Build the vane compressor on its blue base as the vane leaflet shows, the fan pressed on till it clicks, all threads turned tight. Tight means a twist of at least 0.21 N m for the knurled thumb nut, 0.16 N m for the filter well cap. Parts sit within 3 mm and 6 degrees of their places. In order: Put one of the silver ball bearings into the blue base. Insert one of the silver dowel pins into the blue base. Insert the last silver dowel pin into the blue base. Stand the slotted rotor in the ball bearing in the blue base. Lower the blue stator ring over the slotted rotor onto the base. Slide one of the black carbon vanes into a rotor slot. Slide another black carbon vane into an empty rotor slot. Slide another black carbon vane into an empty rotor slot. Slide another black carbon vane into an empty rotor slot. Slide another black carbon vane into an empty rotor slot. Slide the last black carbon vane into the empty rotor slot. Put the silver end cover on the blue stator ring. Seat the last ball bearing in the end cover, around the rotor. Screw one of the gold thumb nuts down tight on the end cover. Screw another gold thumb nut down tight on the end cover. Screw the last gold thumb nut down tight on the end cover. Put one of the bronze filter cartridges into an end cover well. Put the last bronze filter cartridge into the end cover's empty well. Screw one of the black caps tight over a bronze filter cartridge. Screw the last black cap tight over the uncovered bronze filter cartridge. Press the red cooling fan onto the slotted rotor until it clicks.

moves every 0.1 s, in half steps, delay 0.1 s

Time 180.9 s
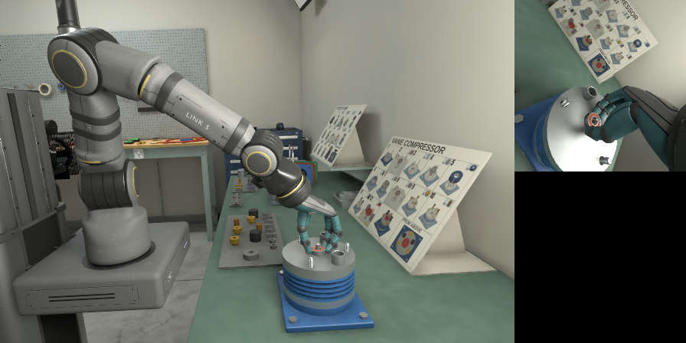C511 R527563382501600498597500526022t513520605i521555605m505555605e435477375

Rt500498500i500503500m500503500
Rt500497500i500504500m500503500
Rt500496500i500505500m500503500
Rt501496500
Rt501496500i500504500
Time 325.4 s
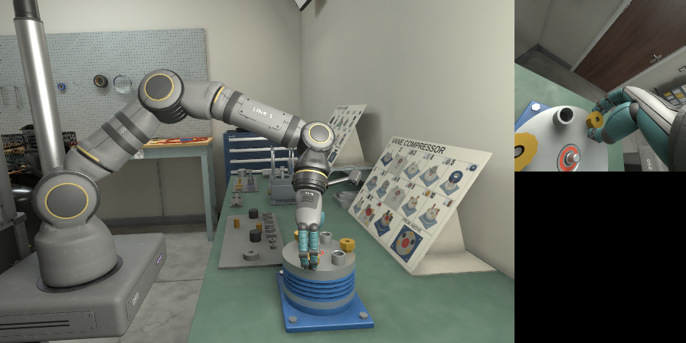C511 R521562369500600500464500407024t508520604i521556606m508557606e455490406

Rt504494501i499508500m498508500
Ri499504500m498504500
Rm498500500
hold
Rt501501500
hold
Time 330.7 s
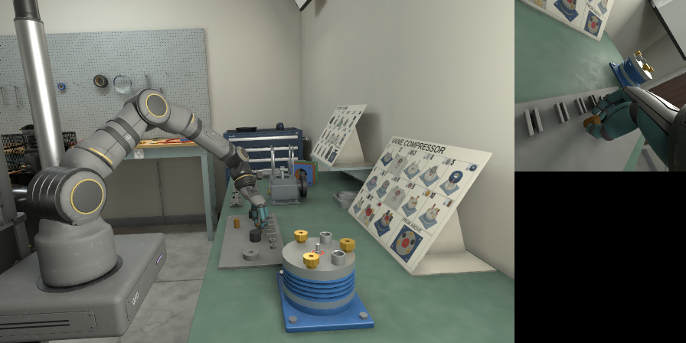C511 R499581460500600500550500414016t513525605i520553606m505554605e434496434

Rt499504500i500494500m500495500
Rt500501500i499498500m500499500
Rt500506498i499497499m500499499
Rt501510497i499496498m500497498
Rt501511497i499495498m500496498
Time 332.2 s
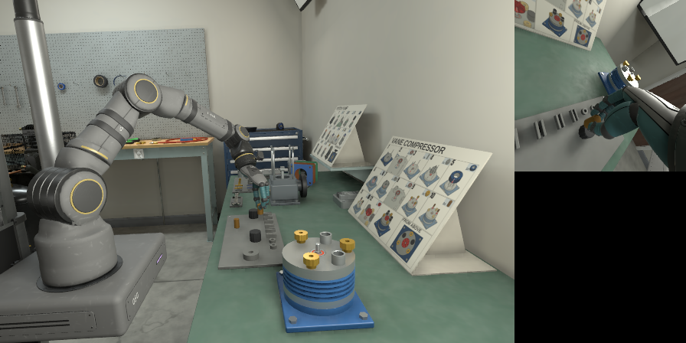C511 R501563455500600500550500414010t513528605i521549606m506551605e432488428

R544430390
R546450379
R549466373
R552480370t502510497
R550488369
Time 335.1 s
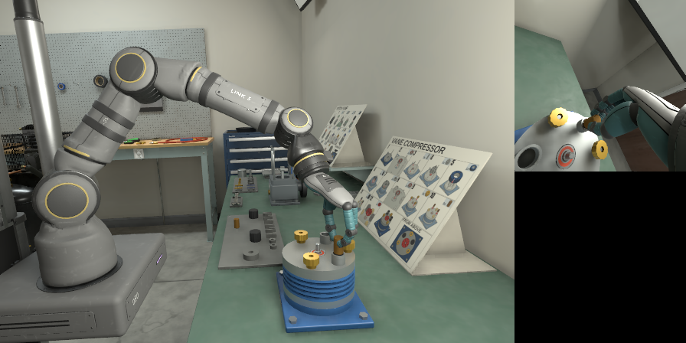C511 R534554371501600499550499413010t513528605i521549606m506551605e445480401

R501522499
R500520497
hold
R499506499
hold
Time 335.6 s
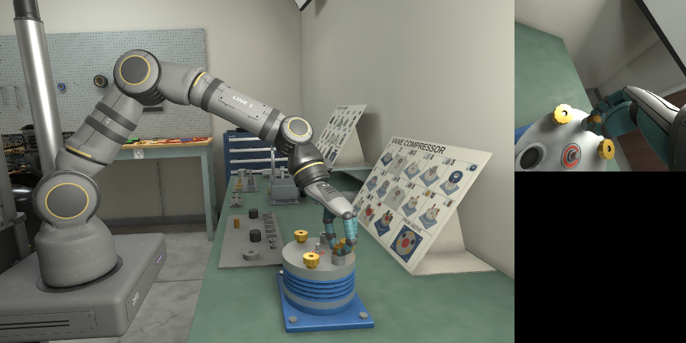C511 R534559371501600499550499414010t513528605i521549606m506551605e446481402

hold
Rt502508498i499495499m499496499
Rt501503500i500498500m500499500
Rt500499500i500501500m500501500
R501502499t500499500m500502500
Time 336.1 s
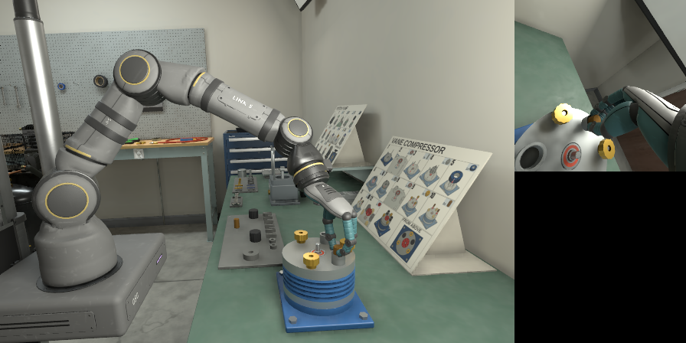C511 R534559371501600499550499414011t514527605i521549606m505550605e446481402

Rt500499500i500502500m500503500
Rt500498499i500503499m500503500
Rt500495499i500508499m500507500
Rt499494499i499511499m500510500
Rt499496500i499507500m500510501
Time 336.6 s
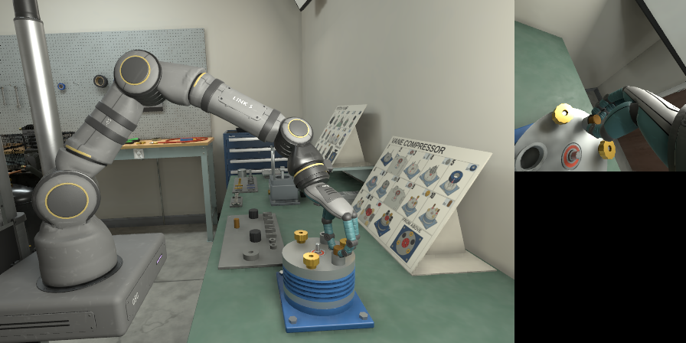C511 R534559371501600499550499413019t513523604i521554605m505555604e446481402

Ri499502500m500503501
hold
Rm500497500
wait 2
R500476506500498500500
R500456520500494500500
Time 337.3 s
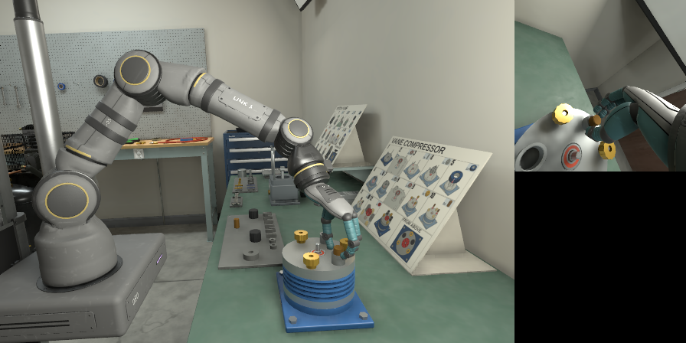C511 R534559371501600499550499413026t513520604i520559605m505559605e446481402

R501456559500482500500
R501474598500470500500
R503492627500462500500
R503498639500458500500
R503500639501458501500
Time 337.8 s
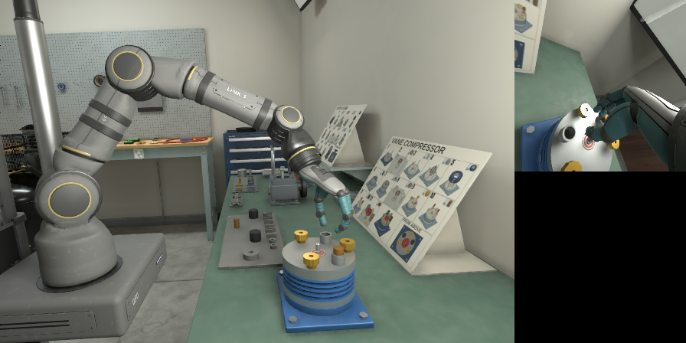C511 R534553388502600499564498423026t513520604i520559605m505559605e441479403

R505500640501456501500
R503500639501456501500
R501500639500456500500
R496500640500456500500
R489500639500456500500
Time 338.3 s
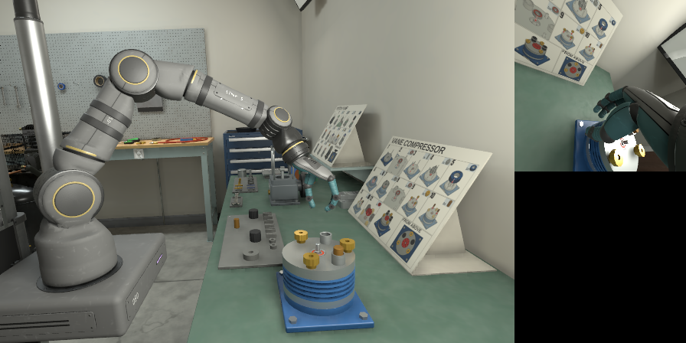C511 R535553414501600500583499444026t513520604i520559605m505559605e440479408

R481498636501456501500
R468500632501454501500
R452498629501452501500
R437500622501452501500
R419498608503454500500
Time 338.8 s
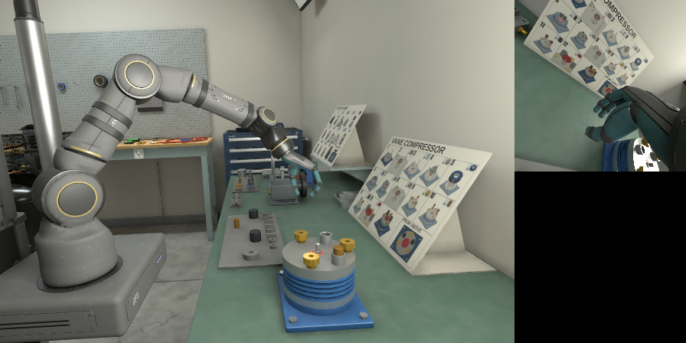C511 R529553445500600500597500477026t513520604i520559605m505559605e438480412

R403500593501456501500
R387498578500458500500
R377498565500460500500
R373498556500462500500
R375504550501464501500
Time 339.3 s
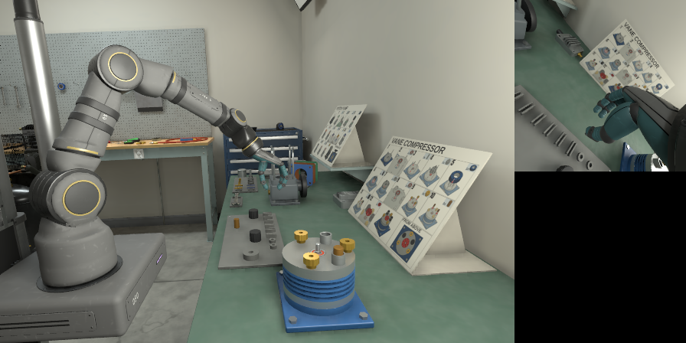C511 R510553462501600500600499505026t513520604i520559605m505559605e429476410

R394528542500470503500
R419556530500476503500
R452584518
R478598506
R493596502
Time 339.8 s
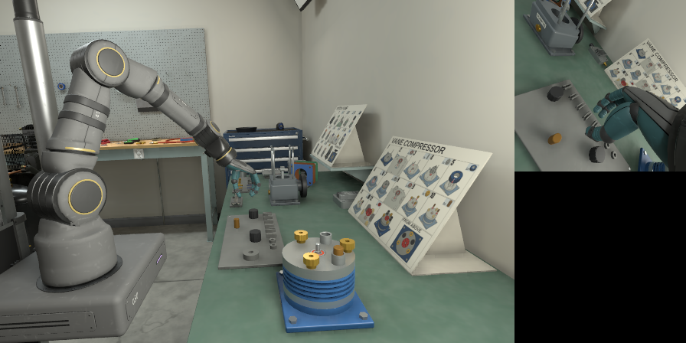C511 R489560471500600500597500525026t513520604i520559605m505559605e422473408

R500582497
R500554497
hold
hold
hold
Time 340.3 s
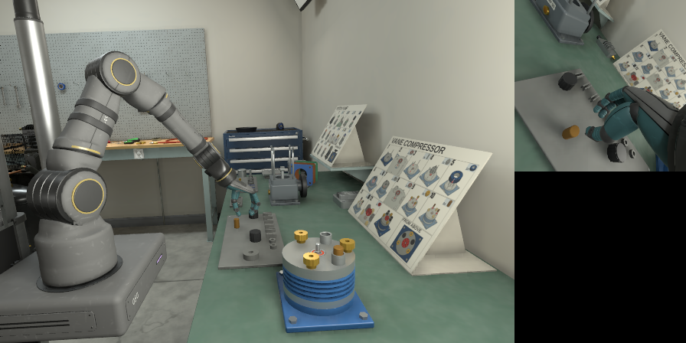C511 R488576471500600500597500526026t513520604i520559605m505559605e424477417

hold
R516496518500484500500
R529494539500468500500
R543496563500446500500
R546498571500432500500
R540500568501424499500
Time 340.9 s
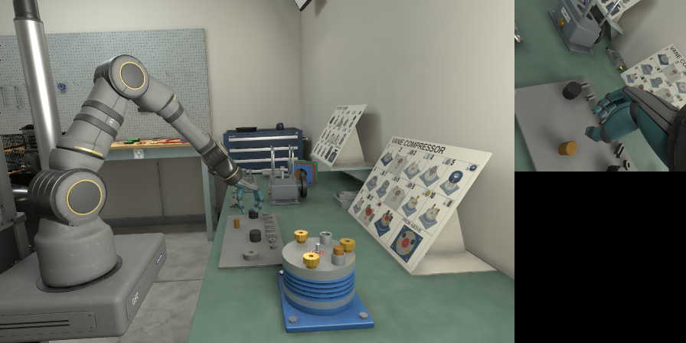C511 R492575478499600499590501544026t513520604i520559605m505559605e429479417

R528498552503420500500
R502496521503422500500
R473494488504424501500
R444492455504430498500
R425494434503438500500
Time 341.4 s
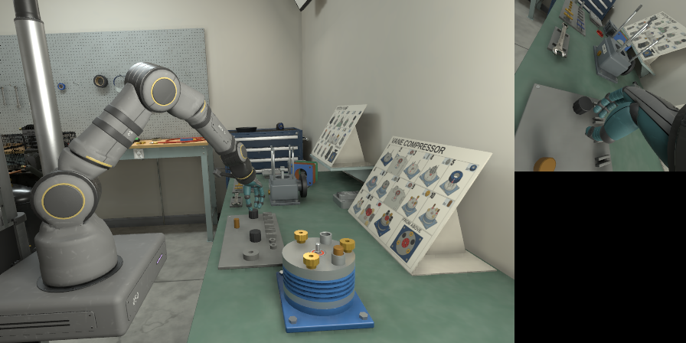C511 R494576485500600499553501584026t512520604i520559605m505559605e448485407

R425496431503450500500
R438500441501464501500
R461502463501478501500
R480502481
hold
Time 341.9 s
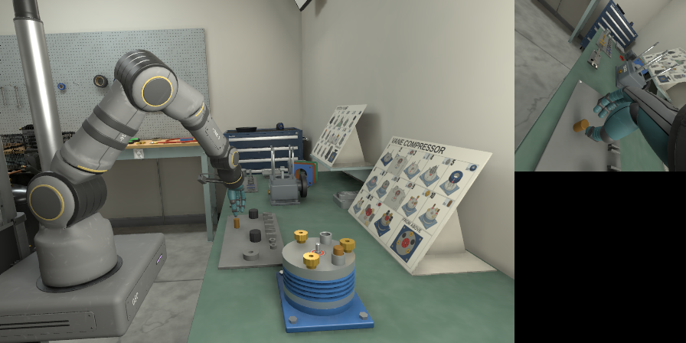C511 R482575473501600501527499596026t512520604i520559605m505559605e452484388

R497500497499498501500
hold
hold
hold
R500512497
R500526497
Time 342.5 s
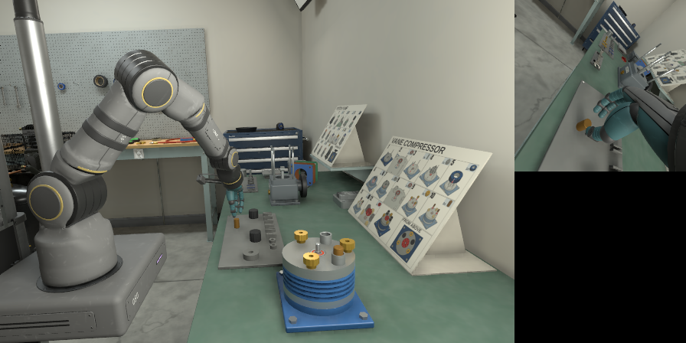C511 R481575473500600500525500597026t512520604i520559605m505559605e452484387

R499534499499502501500
R500534497
hold
R501510499
hold
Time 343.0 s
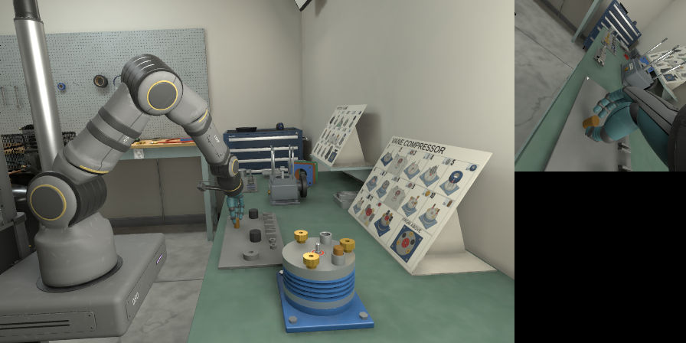C511 R481581473500600500526501596026t512520604i520559605m505559605e454485390

R500500500
hold
Rt500503500i500498500m500497500
Rt500505500i500496500m500495500
Ri500496500
Rt500504500i500496500m500495500
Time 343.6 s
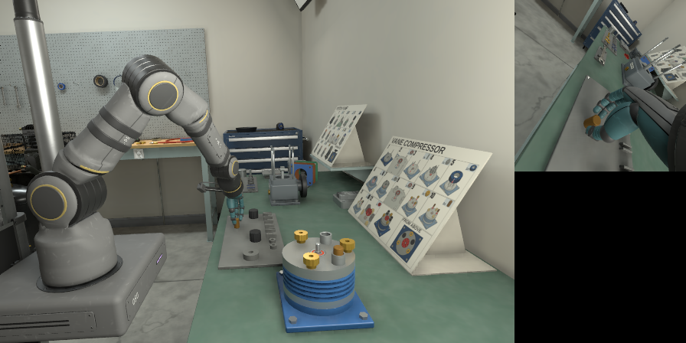C511 R481582473500600499526501596022t513522604i520557605m505557605e454485390

Rt500504500i500496500m500495500
Rt500504500i500496500m500495500
Rt500504500i500496500m500495500
Rt500499500i500496500m500500499
Ri500495500m500501499
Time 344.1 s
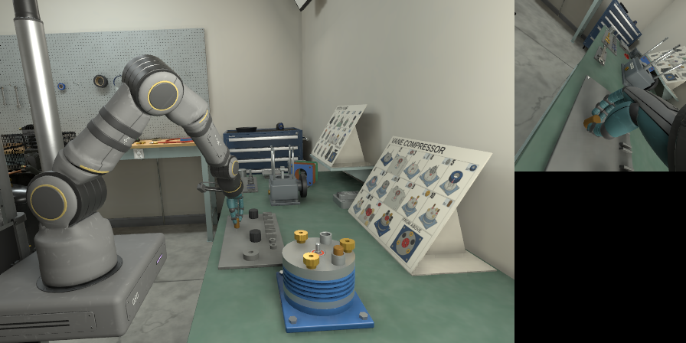C511 R481581473500600499526501596013t513526605i520552605m505551606e454485390

Rt500505499i500499500m500497499
Rt501511497i500499499m500495499
Rt501509498
Rt501508498
Ri499497499m500495498
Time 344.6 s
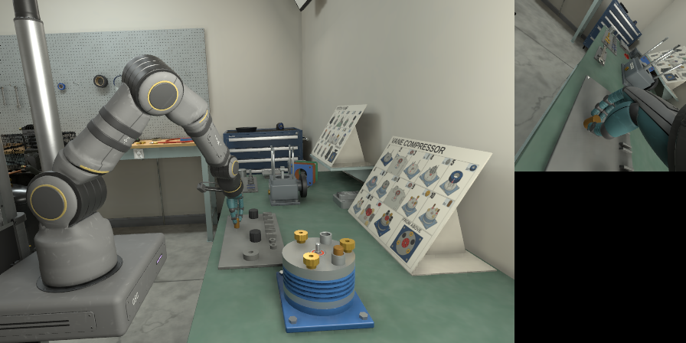C511 R481581473500600499526501596011t513527605i520550605m506551606e454485390

Rt500508498
hold
hold
R501474499
R503448497m499494498
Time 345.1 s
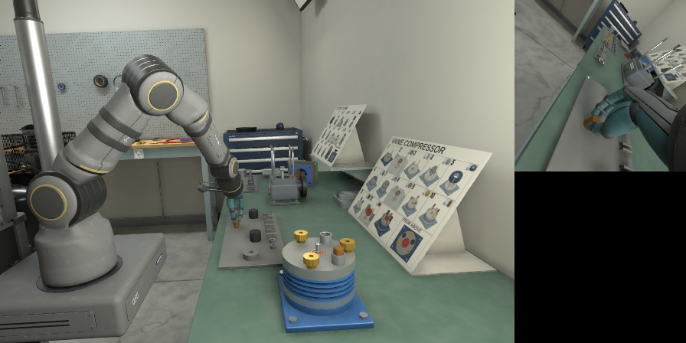C511 R481581473500600499526501596010t513527605i520550605m506550606e454485390

R506412497
R511388494500498500500
R525376491
R541380483500496500500t500510497m500494497
R569406471501494501500i499497499
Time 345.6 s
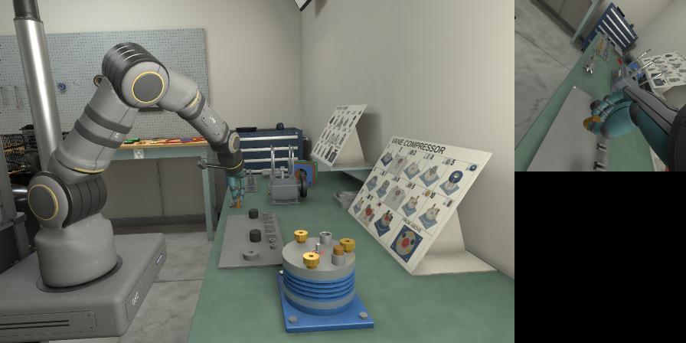C511 R483562472500600499526501597010t513527605i520550605m505550606e449482383

R592438458501492501500e537538452
R602468437501490501500e544550448
R598488414500490500500e538552442
R587496397500490500500
R578500386500490500500
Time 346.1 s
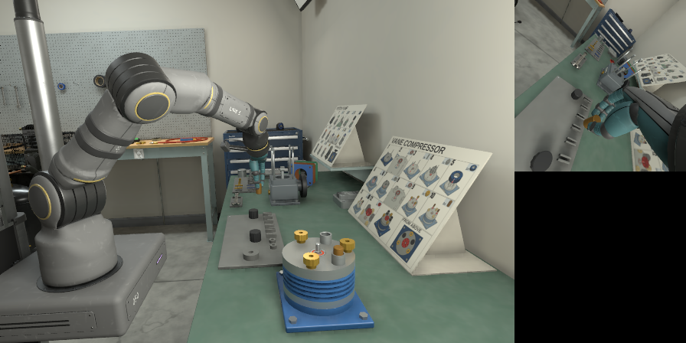C511 R499552463500600500520500598010t513527605i519550605m505550605e455488373

R568500382500488500500
R561500378500488500500
R558498375499490499500
R555498376499490499500
R553498374499490501500
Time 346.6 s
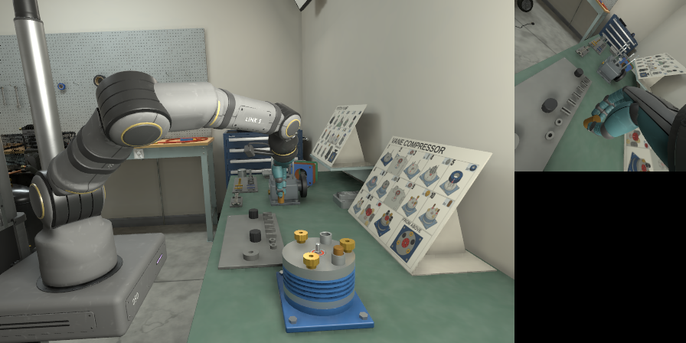C511 R515551436500600500512500599010t513527605i519550605m505550605e456497359

R551500374499490501500
R551500374499490501500
R551500374500490500500
R551500374500490500500t499510497i500497499e514540483
R549500379500490500500e517540491
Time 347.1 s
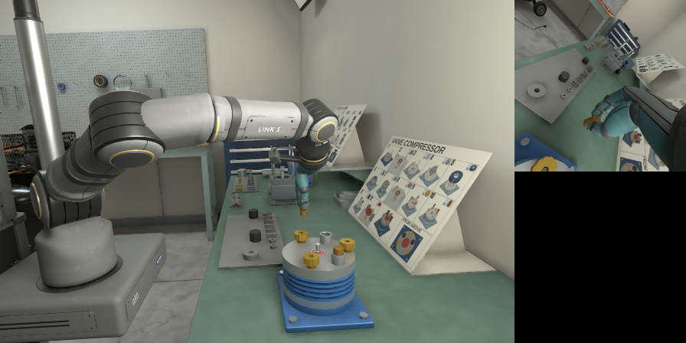C511 R526551410500600500505500600010t513527605i519550605m505550605e456503352

R538506399497492500500e518534498
R529510426497494500500
R516508457
R508504480
hold
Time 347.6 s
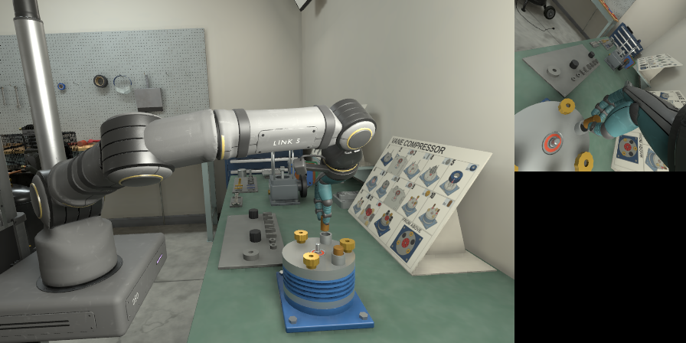C511 R533553393500600500500500600010t513527605i520550605m505550605e459510351

hold
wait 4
R500498503
Rt499509497m500493496
hold
hold
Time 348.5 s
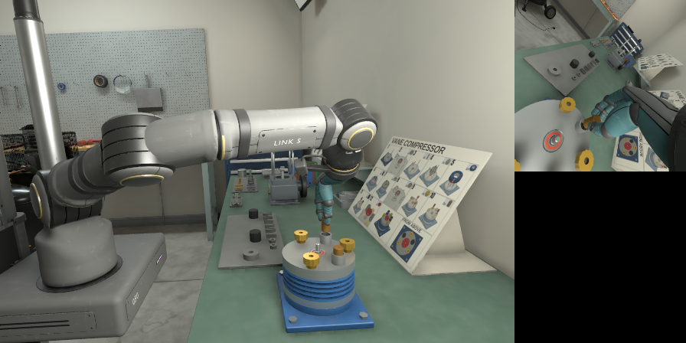C511 R533553393500600499500501600010t513527605i520550605m505550605e460510351

hold
R499504499503500497500
R497508497506500494500
R497512497
R499512499
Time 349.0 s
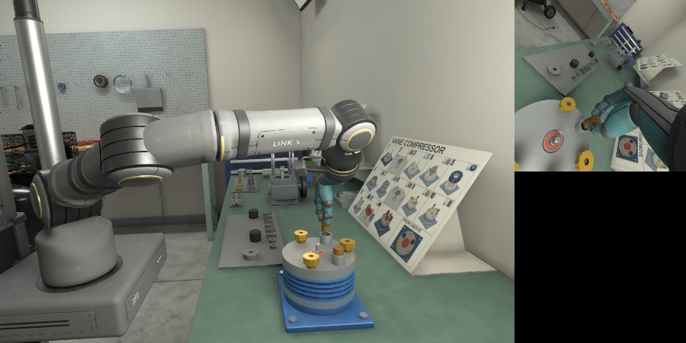C511 R533553393501600500500500600010t513527604i520550605m506550605e459510350

R500516500
R500522500
R500524500
R500520500
R500512500
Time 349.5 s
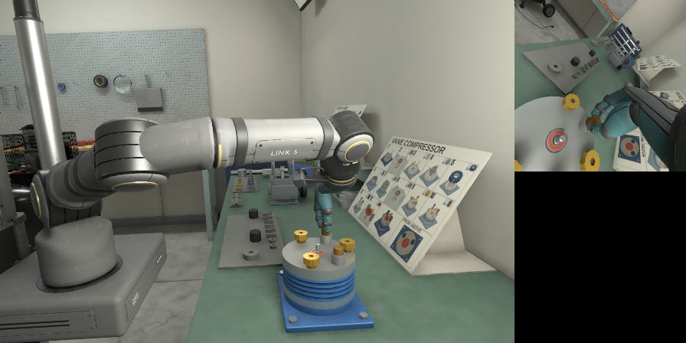C511 R533557393502600502500498600010t513527604i520550605m506550605e458512349

hold
hold
hold
Rt500507498i500499500m499495498
Rt500503500m500498500
Rt500499500i500501500m500501500
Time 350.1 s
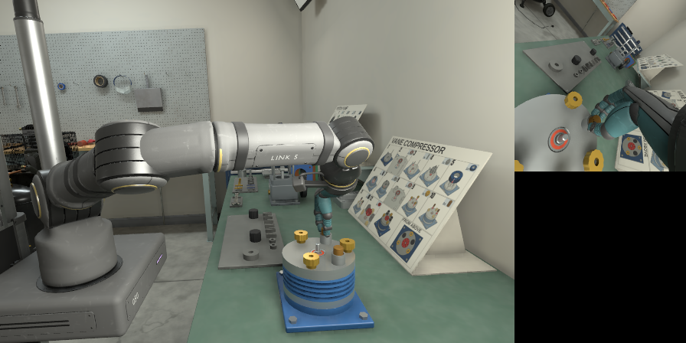C511 R533559393502600502500498600010t513527604i520550605m506550605e458512348

Rt500499500i500501500m500501500
Rt500498500i500502500m500502500
Rt500498500i500503500m500503500
Rt500494500i500506500m500507500
Rt500495500i500506500
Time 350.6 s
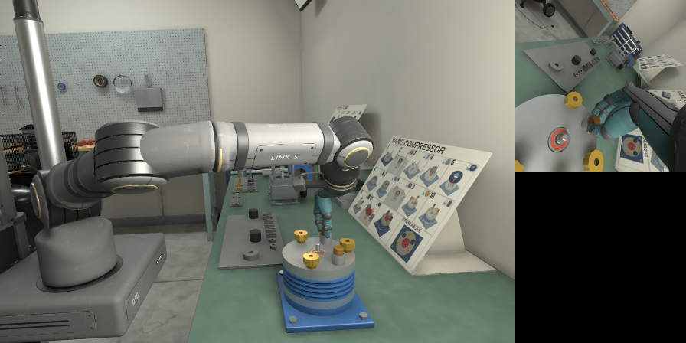C511 R533559393502600502500498600014t513525605i520551605m506552605e458512348

Rt500497500i500505500
hold
hold
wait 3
R497472503500498500500
R490448513t500498500i500502500m500502500
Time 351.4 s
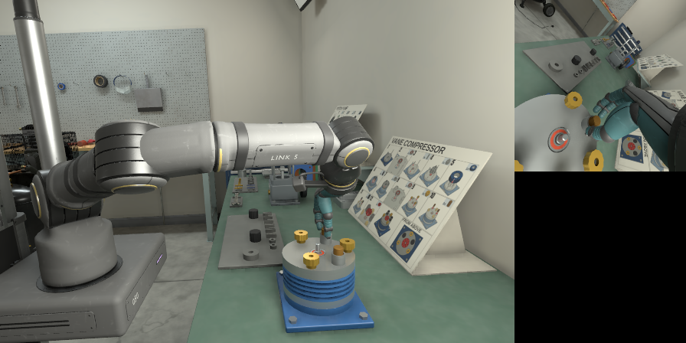C511 R533559393502600502500498600026t512520605i520558605m506558605e458512348

R471444545500492500500t500493500i500508500m500507500
R447460579500486500500t500492500i500509500m500509500
R430482605499482501500m500507500e486474500
R424492615499480501500e490476504
R421498618499480501500
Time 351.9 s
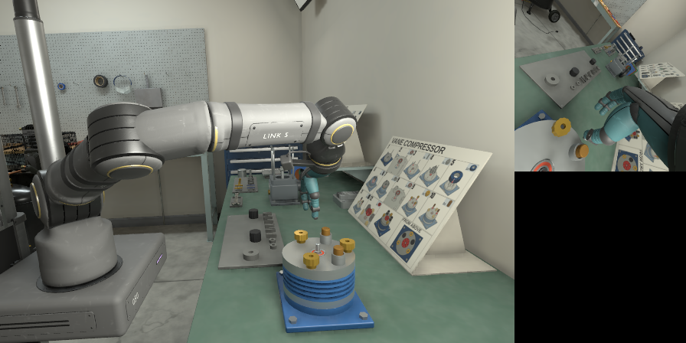C511 R526551403502600501493499600040t512513605i520566605m506566605e456506349

R421500618500480503500
R421500618500480503500
R421500618500480503500
R421506618499480501500
R425516614499482501500
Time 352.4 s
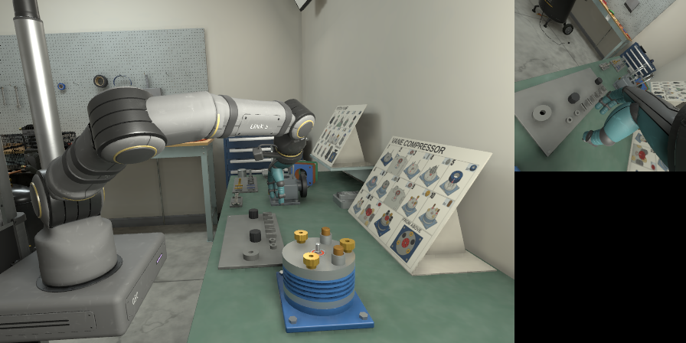C511 R509551428501600500479500598042t512512605i520567605m506567605e456502354

R436544596499484501500
R449570573501488501500e529522528
R467594546501492501500e529536516
R481602526e527542509
R492598512
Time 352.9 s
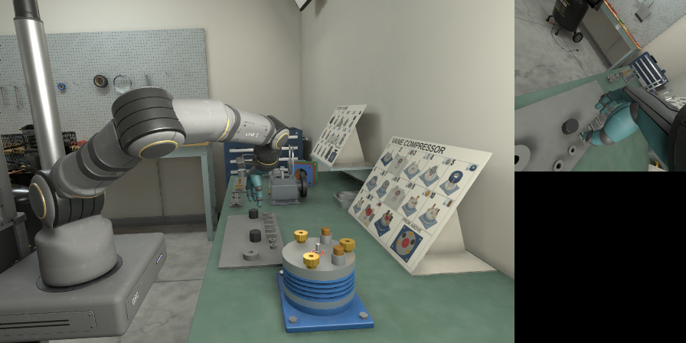C511 R497561447500600499469500595043t512512605i520567605m506567605e461503361

R496582504
R499554501
hold
hold
hold
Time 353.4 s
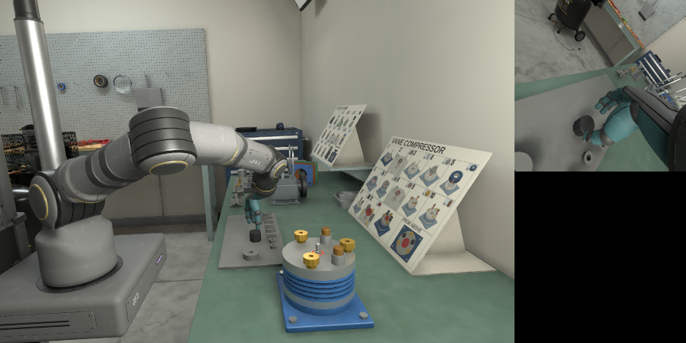C511 R495576448500600500468500595043t512512605i520567605m506567605e465509362

hold
hold
hold
R501498496
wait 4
R500514500
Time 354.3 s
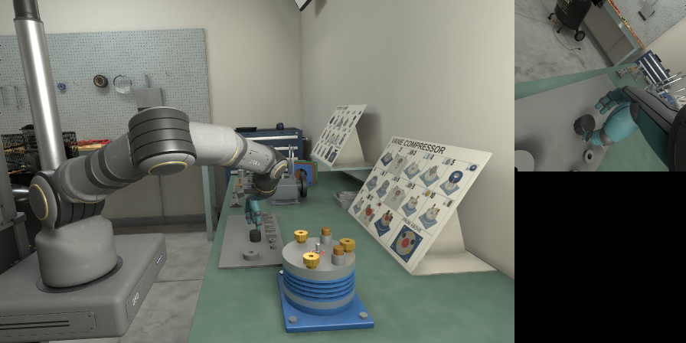C511 R496576448500600500468500595043t512512605i520567605m506567605e465509362

R500530500
R500542500
R500540500
R501528499
hold
